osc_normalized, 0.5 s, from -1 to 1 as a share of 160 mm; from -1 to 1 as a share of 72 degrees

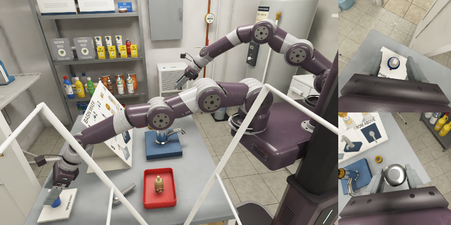R 554 250 227, 31 58 -75, 88 -47 0, 54. L 167 898 76, -7 65 -75, 99 11 0, 62. Base. Camera -393 651 643, 81 -29 -50, -35 -94 -3

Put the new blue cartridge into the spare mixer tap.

[0.000, 0.000, 0.000, 0.000, 0.000, 0.000, 0.05, 0.002, 0.001, 0.000, 0.001, 0.003, 0.000, 1.00, 0.000, 0.000, 0.000]
